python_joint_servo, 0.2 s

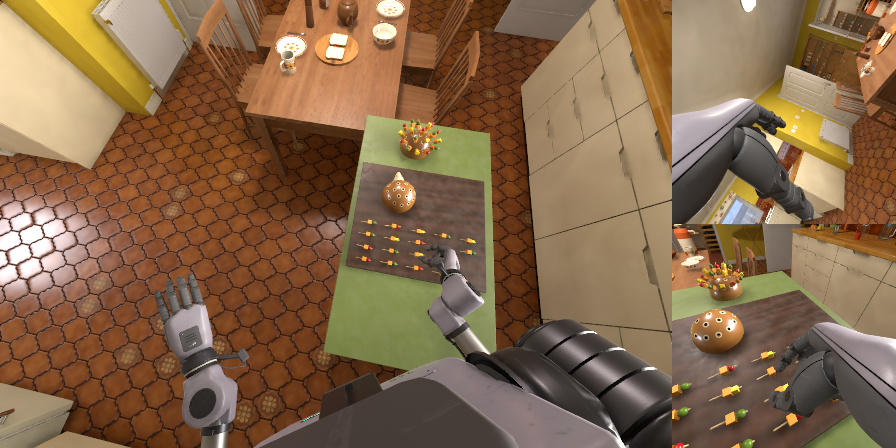R joints -51 13 122 -28 -44 116, 233 -362 123, 48 28 -83, 28 -95 -16, 15, tips 15 25 125, 22 67 125, 5 43 74, -11 40 66, -27 38 59. L joints -49 23 130 -83 -24 71, 331 314 309, 68 42 -61, -73 29 -62, 96, tips 15 12 123, 26 -105 124, 5 -106 125, -16 -106 122, -40 -102 103. Torso joints 685. Base. Camera 209 -19 889, 29 -11 -95, -35 -93 0
right.servo_j([-0.882, 0.231, 2.121, -0.488, -0.763, 2.017])
right.gripper.move(0.015)
right.move_thumb(0.015, 0.025, 0.125)
right.move_index(0.022, 0.067, 0.125)
right.move_middle(0.005, 0.043, 0.074)
right.move_ring(-0.011, 0.040, 0.066)
right.move_little(-0.027, 0.038, 0.059)
left.servo_j([-0.848, 0.395, 2.271, -1.447, -0.418, 1.245])
left.gripper.move(0.096)
left.move_thumb(0.015, 0.012, 0.123)
left.move_index(0.026, -0.105, 0.124)
left.move_middle(0.005, -0.106, 0.125)
left.move_ring(-0.016, -0.106, 0.122)
left.move_little(-0.040, -0.102, 0.103)
torso.move(0.685)
base.move(0.000, 0.000, 0.000)

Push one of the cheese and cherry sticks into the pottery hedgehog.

right.servo_j([-0.885, 0.235, 2.122, -0.489, -0.761, 2.022])
right.move_middle(0.005, 0.044, 0.075)
right.move_little(-0.027, 0.038, 0.060)
left.servo_j([-0.850, 0.394, 2.271, -1.450, -0.418, 1.247])
base.move(-0.012, 0.009, 0.091)
